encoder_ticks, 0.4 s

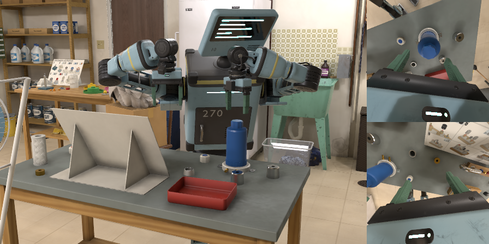R joints 144 54 -86 109 -66 108 -120, 431 -267 277, 0 0 -100, 0 -100 0, 88. L joints 130 12 -73 96 105 -108 -150, 427 4 246, -1 1 -100, 85 53 0, 88. Torso joints 396. Base. Camera 1989 -285 554, -97 5 -22, 5 100 -1
3685,2658,1074,3290,1296,3281,683,88,3524,2183,1212,3137,3240,821,339,88,396,0,0,2048

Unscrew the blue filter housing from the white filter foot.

3683,2658,1073,3290,1295,3279,683,88,3550,2189,1170,3139,3256,859,250,88,397,0,0,2048
